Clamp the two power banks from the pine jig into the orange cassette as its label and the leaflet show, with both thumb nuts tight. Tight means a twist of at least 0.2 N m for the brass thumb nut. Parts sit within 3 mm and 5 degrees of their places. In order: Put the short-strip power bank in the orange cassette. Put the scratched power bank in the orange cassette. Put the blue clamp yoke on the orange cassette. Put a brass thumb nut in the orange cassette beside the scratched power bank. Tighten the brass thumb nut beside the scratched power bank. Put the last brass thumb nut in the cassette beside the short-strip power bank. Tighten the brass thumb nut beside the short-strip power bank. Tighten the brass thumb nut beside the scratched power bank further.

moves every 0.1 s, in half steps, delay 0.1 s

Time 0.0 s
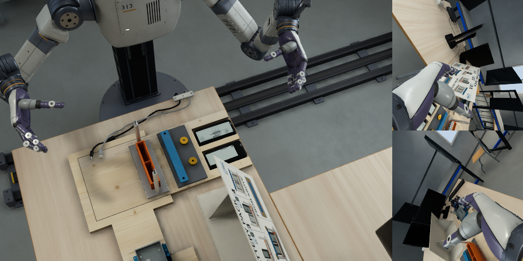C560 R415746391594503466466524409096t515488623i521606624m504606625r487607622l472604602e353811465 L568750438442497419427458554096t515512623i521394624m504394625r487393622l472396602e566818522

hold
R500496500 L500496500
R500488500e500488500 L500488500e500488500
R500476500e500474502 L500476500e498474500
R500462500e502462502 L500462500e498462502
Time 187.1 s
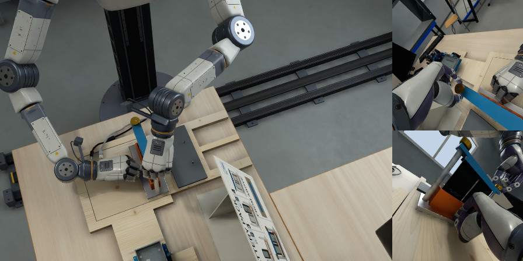C560 R464823395566575507575434509000t521544580i517548624m506544574r490540566l477539560e375772447 L479785378500600500523500597009t507472624i523439625m506455570r490458562l478459556e535747466

Lt506477496i496520493
Lt498498500i501501500
Lt497501500i502498500
Lt496502500i503496500
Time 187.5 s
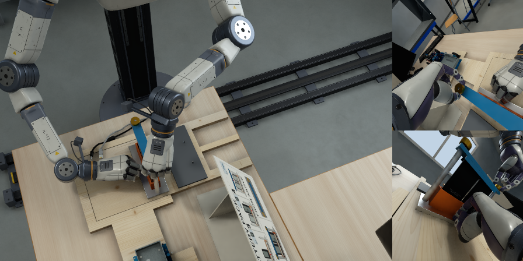C560 R464823395566575507575434509000t521544580i517548624m506544574r490540566l477539560e375772447 L479785378500600500523500597002t501467624i529444625m506455570r490458562l478459556e535747466

Lt499503500i500495500
Lt506506500i495493500
Lt513508500i489492500
Lt515507500i487494500
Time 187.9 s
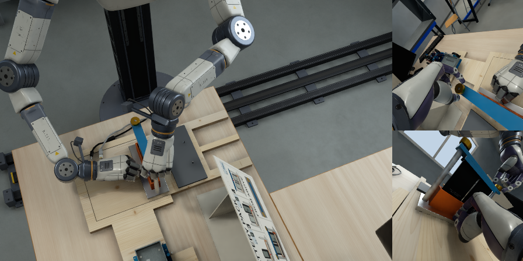C560 R464823395566575507575434509000t521544580i517547624m506544574r490540566l477539560e375772447 L479785378500600500523500597009t500471624i529438625m506455570r490458562l478459556e535747466

L500504496t510501500i490500500
Lt506491498i496510498
Lt503481496i501518495
Lt502479495i502520494
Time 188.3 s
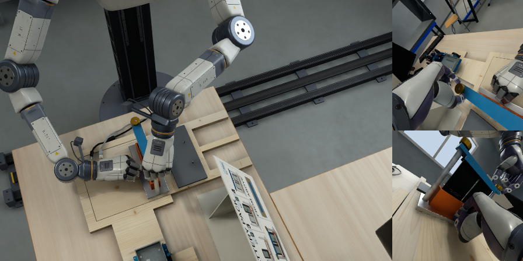C560 R464823395566575507575434509000t521544580i517548624m506544574r490540566l477539560e375772447 L479785378500600500523500597014t515475624i516436625m506456570r490458562l478459556e535747466

Lt498480495i503519494
Li503519493
Lt498479494i504520492
hold
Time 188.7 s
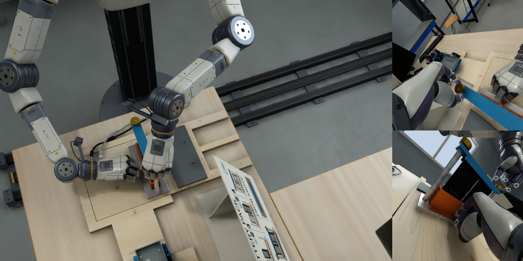C560 R464823395566575507575434509000t521544580i517548624m506544574r490540566l477539560e375772447 L479785378500600500523500597011t512473624i517438625m507455570r490458562l478459556e535747466

Lt500477495i502520493
Lt502477495i501520493
Lt503476495
Li499520493
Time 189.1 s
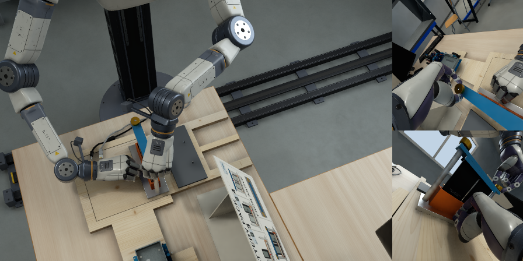C560 R464823395566575507575434509000t521544580i517548624m506544574r490540566l477539560e375772447 L479785378500600500523500597009t507471624i522439625m506455570r490458562l478459556e535747466

Li496520493
Lt496498500i504501500
Lt495501500i505498500
Lt497502500i505497499
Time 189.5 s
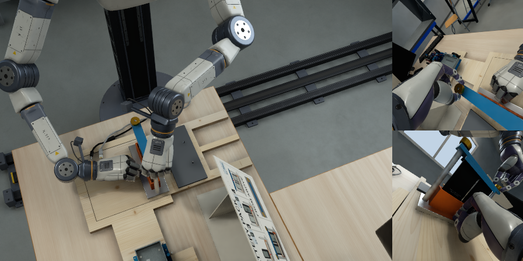C560 R464823395566575507575434509000t521544580i517548624m506544574r490540566l477539560e375772447 L479785378500600500523500597005t501469624i528443625m506455570r490458562l478459556e535747466

Lt503504500i499494500
Lt510507500i491492500
Lt514507500i486493500
Lt513504500i488497500
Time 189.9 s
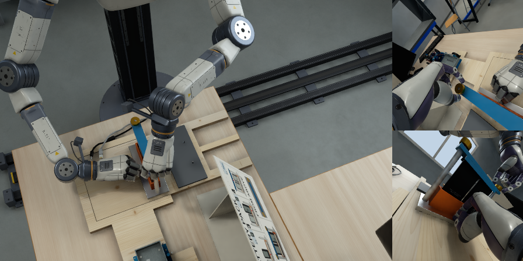C560 R464823395566575507575434509000t521544580i517548624m506544574r490540566l477539560e375772447 L479785378500600500523500597012t503473624i528437625m506455570r490458562l478459556e535747466

Lt508495499i494505499
Lt504485497i499515497
Lt503478495i502520494
Lt498480495i503520494
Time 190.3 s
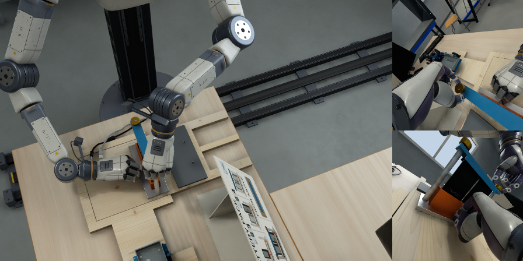C560 R464823395566575507575434509000t521544580i517548624m506544574r490540566l477539560e375772447 L479785378500600500523500597013t515474624i516436625m506456570r490458562l478459556e535747466

Li503520493
Lt498480494i503520493
Lt499479494i503520492
Lt500478494
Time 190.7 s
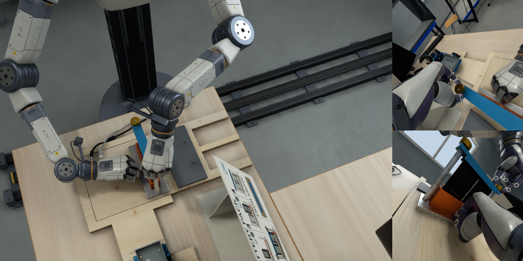C560 R464823395566575507575434509000t521544580i517548624m506544574r490540566l477539560e375772447 L479785378500600500523500597011t511473624i517438625m506455570r490458562l478459556e535747466

Lt502477495i503520493
Lt503477495i501520493
Lt505477496i500520493
Lt506477496i496520493
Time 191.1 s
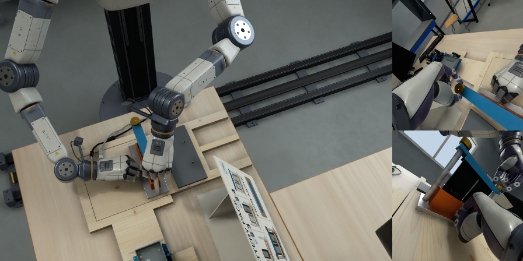C560 R464823395566575507575434509000t521544580i517548624m506544574r490540566l477539560e375772447 L479785378500600500523500597007t505470624i524440625m506455570r490458562l478459556e535747466

Lt497497500i503502500
Lt496501500i504499500
Lt496502500i505498499
Lt501504500i501496500
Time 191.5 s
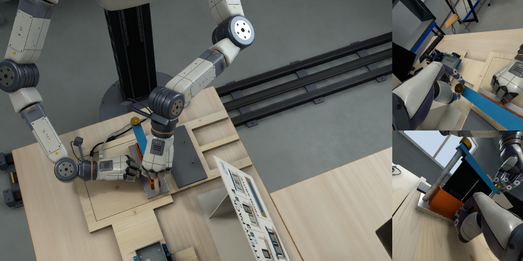C560 R464823395566575507575434509000t521544580i517548624m506544574r490540566l477539560e375772447 L479785378500600500523500597005t500468624i529442626m506455570r490458562l478459556e535747466

Lt507507500i494493500
Lt514507500i488493500
Lt514506500i486495500
Lt510499499i491501499
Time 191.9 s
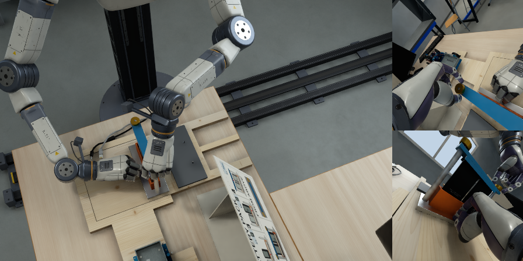C560 R464823395566575507575434509000t521544580i517548624m506544574r490540566l477539560e375772447 L479785378500600500523500597014t506474625i525435625m506455570r490458562l478459556e535747466

Lt505489497i497511497
Lt503480496i501519495
Lt498480495i503521494
Lt498480495
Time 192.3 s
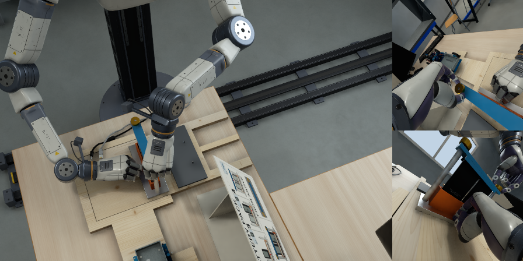C560 R464823395566575507575434509000t521544580i517548624m506544574r490540566l477539560e375772447 L479785378500600500523500597013t515473624i515437625m507456570r490458562l478459556e535747466

Lt498480494i504520493
Lt500479494
Lt501478494i504520492
Lt502477495
